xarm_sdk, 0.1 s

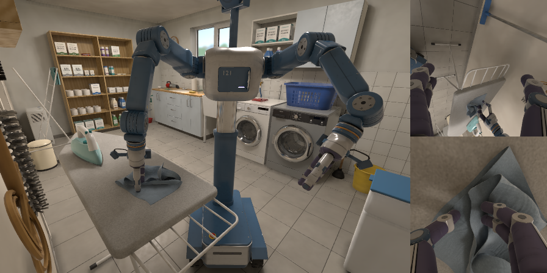R 561 -383 904, -11 -10 -99, -96 -24 13, 31, tips 0 -37 146, 12 12 147, -12 11 147. L 730 128 1011, 20 -57 -79, 75 -43 50, 126, tips 0 75 145, 12 -74 147, -12 -74 147. Camera 1152 -136 1296, -94 -1 -34, -1 100 0
right.set_servo_cartesian([560.6, -383.4, 903.6, 172.4, -4.2, -75.4])
right.set_gripper_position(209)
right.move_thumb(0.0, -36.8, 145.6)
right.move_index(11.5, 11.5, 147.0)
right.move_middle(-11.5, 11.0, 147.1)
left.set_servo_cartesian([729.7, 128.3, 1011.5, 147.6, 20.0, 47.9])
left.set_gripper_position(850)
left.move_thumb(0.0, 75.1, 145.4)
left.move_index(11.5, -74.1, 146.5)
left.move_middle(-11.5, -74.1, 146.5)

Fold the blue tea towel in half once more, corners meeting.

right.set_servo_cartesian([560.8, -384.0, 903.6, 172.4, -4.2, -75.4])
right.set_gripper_position(205)
right.move_thumb(0.0, -34.7, 145.7)
right.move_index(11.5, 10.5, 147.0)
right.move_middle(-11.5, 10.8, 147.1)
left.set_servo_cartesian([729.9, 128.0, 1011.8, 147.5, 20.1, 47.9])
